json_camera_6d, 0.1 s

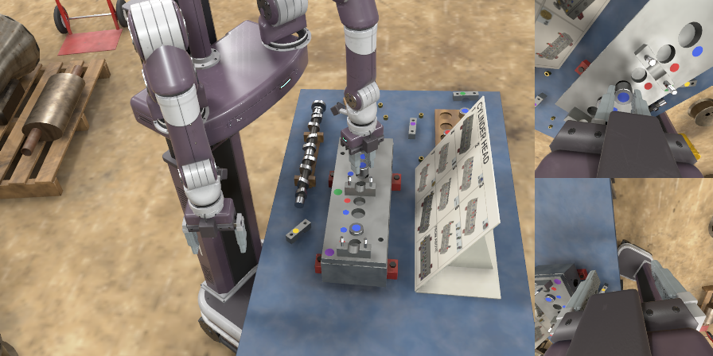R -104 145 1262, 12 71 69, -99 5 13, 94. L 242 -34 1493, 12 71 69, -89 39 -25, 32. Base. Camera 1196, -12 -71 -69
{"right": {"position": [-0.104, 0.145, 1.262], "rotation": [-0.060, 0.698, -0.713, -0.991, 0.046, 0.129], "gripper": 0.094}, "left": {"position": [0.242, -0.034, 1.493], "rotation": [0.447, 0.585, -0.677, -0.887, 0.390, -0.248], "gripper": 0.032}, "base": [0.000, 0.000, 0.000]}

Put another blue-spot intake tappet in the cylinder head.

{"right": {"position": [-0.104, 0.145, 1.262], "rotation": [-0.060, 0.698, -0.714, -0.991, 0.046, 0.128], "gripper": 0.094}, "left": {"position": [0.243, -0.034, 1.494], "rotation": [0.447, 0.585, -0.677, -0.886, 0.392, -0.247], "gripper": 0.021}, "base": [0.000, 0.000, 0.000]}
